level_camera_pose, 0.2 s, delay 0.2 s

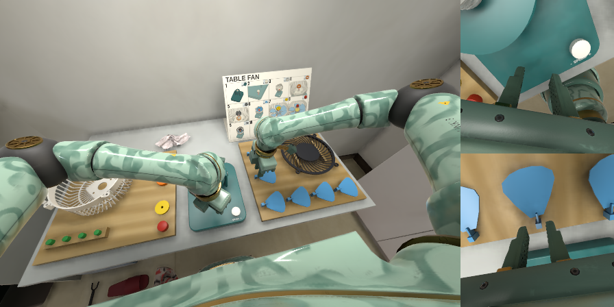R 111 510 308, 0 100 0, 21 0 -98, 26. L -56 487 164, 1 100 0, 84 0 -54, 36. Base. Camera 1367, 0 79 61, 100 0 0
R528628327500600500521500402026 L486622291501600500584500446036 B500500500

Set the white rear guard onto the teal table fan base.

L457615290500600499583500444036
